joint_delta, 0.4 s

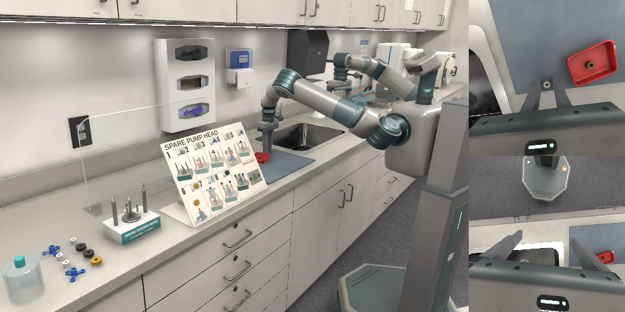R joints 116 6 -79 101 -62 98 -81, 435 79 235, 0 0 -100, 0 100 0, 128. L joints -55 142 37 91 120 -63 46, 649 348 23, 0 0 -100, -24 97 0, 30. Torso joints 636. Base. Camera -673 1489 615, 77 -54 -34, -57 -82 0

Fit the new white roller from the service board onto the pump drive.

L498500500498501500498481 B500500500
